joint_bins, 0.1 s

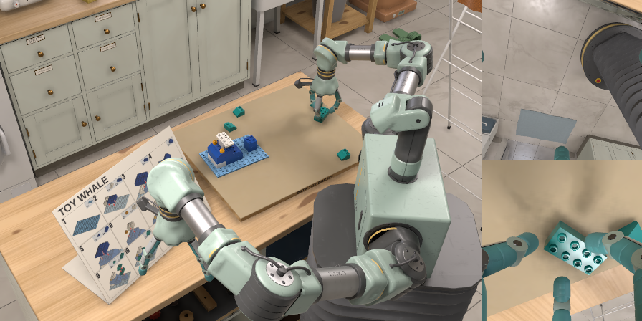R joints 78 115 -90 101 -115 93 -112, 177 -659 943, -1 0 -100, -34 -94 0, 49, tips 0 -33 147, 28 16 147, -28 17 147. L joints 123 36 -102 86 -107 124 -84, 507 219 1199, 0 0 -100, 0 -100 0, 142, tips 0 82 147, 71 -41 147, -71 -41 147. Torso joints 387. Base. Camera 300 1015 2253, 7 -73 -68, -99 -10 1

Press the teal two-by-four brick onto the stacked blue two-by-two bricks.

130 127 124 127 129 124 135 89 128 128 128 128 128 128 128 128 128 128 128 128 128 128 128 128 255 128 128 128 128 128 128 128 128 128 128 128 128 128
